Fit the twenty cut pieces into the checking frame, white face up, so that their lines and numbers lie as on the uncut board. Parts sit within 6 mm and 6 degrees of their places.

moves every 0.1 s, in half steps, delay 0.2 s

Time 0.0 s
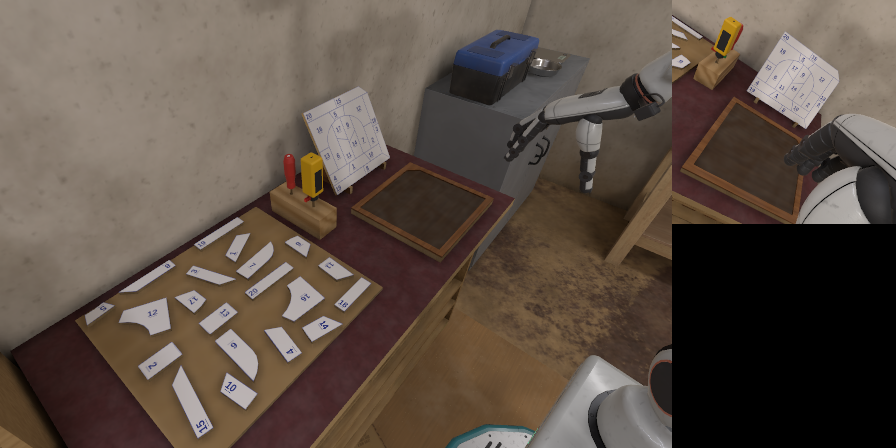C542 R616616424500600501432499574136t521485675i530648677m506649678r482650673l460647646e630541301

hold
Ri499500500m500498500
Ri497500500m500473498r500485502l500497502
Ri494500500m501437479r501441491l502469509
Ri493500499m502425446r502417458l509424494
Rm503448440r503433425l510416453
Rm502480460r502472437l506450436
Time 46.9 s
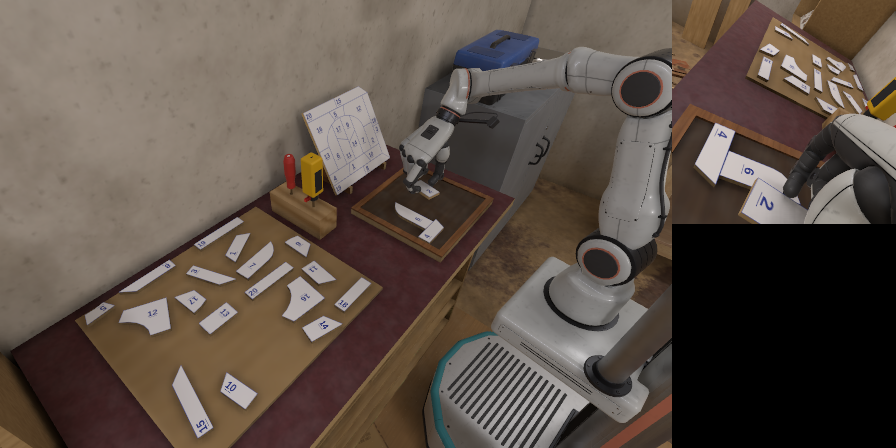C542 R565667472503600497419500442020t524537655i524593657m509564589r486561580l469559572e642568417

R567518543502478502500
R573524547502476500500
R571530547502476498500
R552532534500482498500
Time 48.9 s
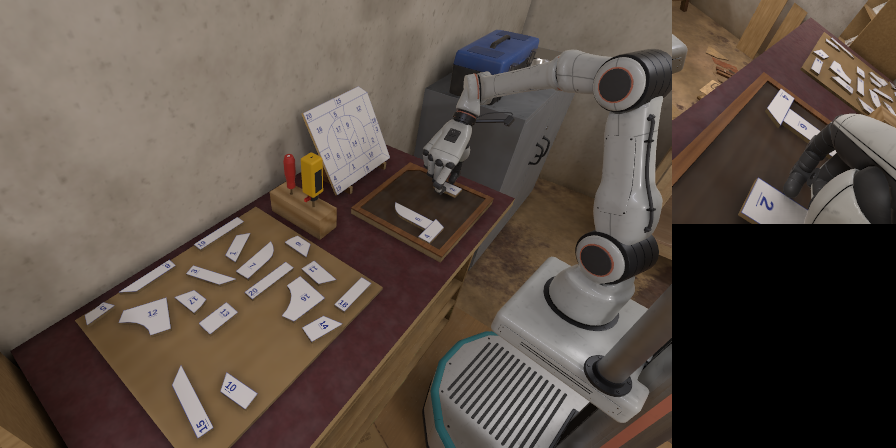C542 R586677486502600500435502424020t524537655i524593657m509564589r486561580l469559572e641572429

R502504500
R502506500
R502508498
R502510498
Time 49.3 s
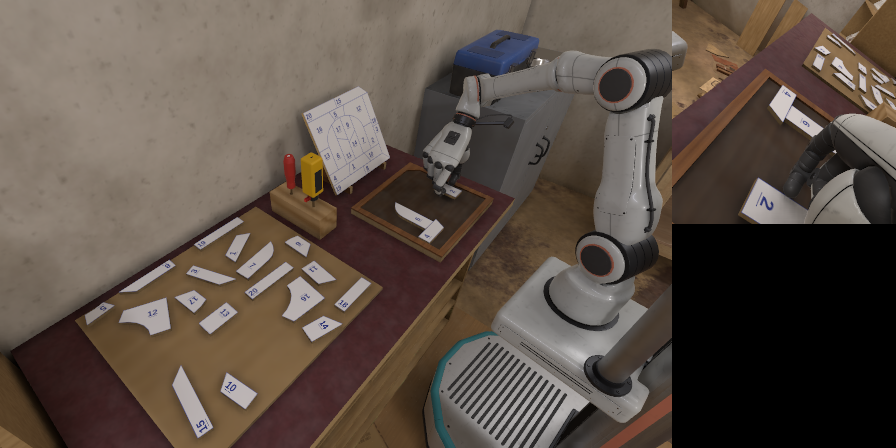C542 R586679486503600501434503425020t524537655i524593657m509564589r486561580l469559572e641572429

R500506498
R500502498t501510496i502491496
Rt500504499i500497499
R502500498t500499500i500501500
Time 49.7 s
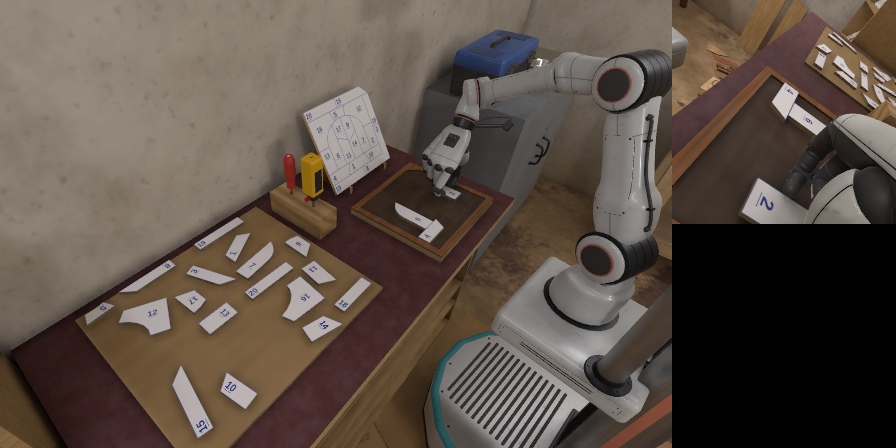C542 R586681486503600501434503424020t524537655i524593657m509564589r486561580l469559572e641572429

Rt500498500
Rt500497500i500502500
Ri499505500m500499505r500499502l500498503
Rt500500499m500499508r500495505l500498505
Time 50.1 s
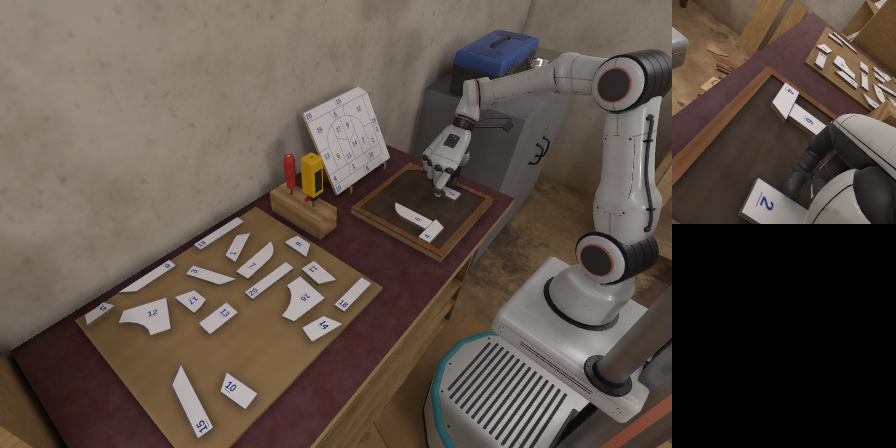C542 R586681486503600501434503424021t524536655i524593657m509564589r486561580l469559572e641572429

Rt500501500i500502500m500499508r500497508l501496506
Rt500501500m500500509l501499507
Rm500500508r500500504
Rm500500506r500500503l500501504
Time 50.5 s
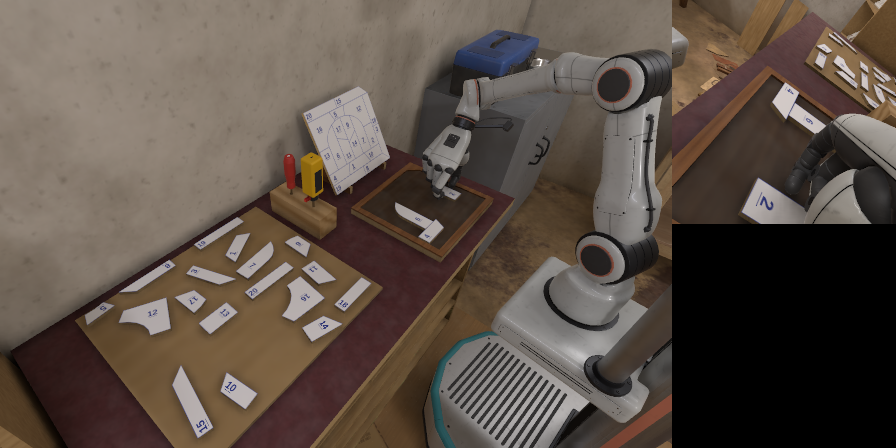C542 R586681486503600501434503425023t524535655i524598657m509562597r486557587l469555578e641572429

Rr500500503
Rr500500503l501500502
R500496500m500500501r500500503l501499501
R492482495500502500500l501499501
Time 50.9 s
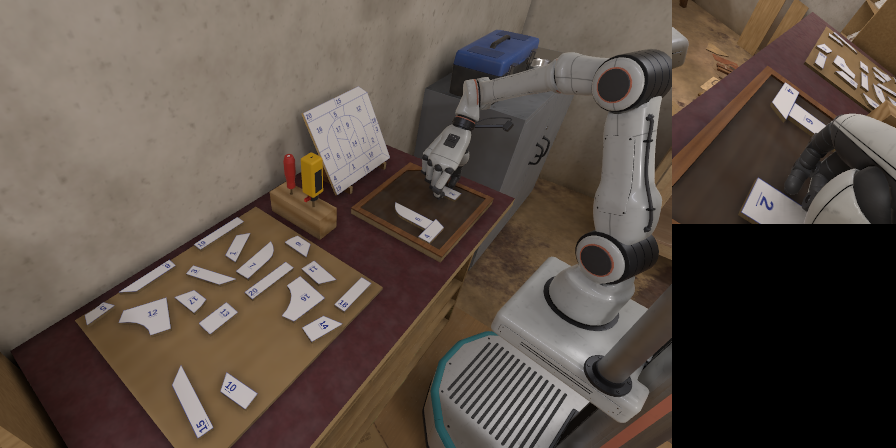C542 R586681486503600501434503424023t524535655i524598657m509562605r486557591l469556583e641572429

R481464487500504500500
R456450471500514500500
R433446457500524500500t500498500i500502500
R422450444500528500500
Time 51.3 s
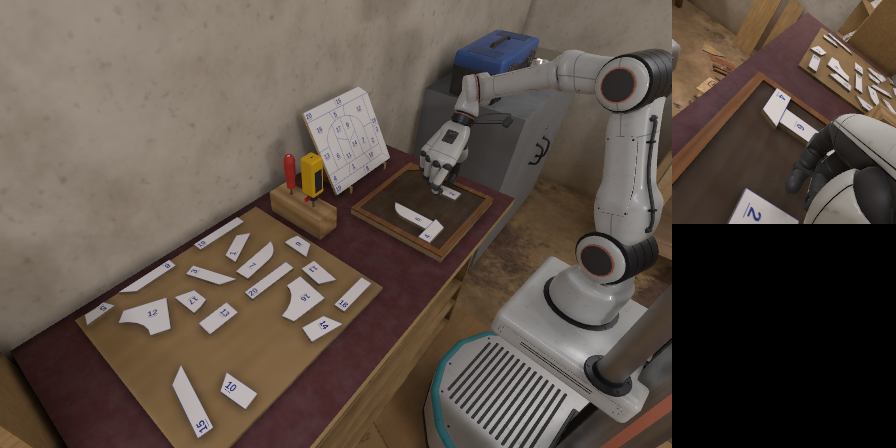C542 R583676484503600501432503426023t524535655i524598657m509562605r486557593l470555585e641571427

R418458436500528502500
R419464430500530502500
R419468426500530502500i500500499
R423470424500528504500
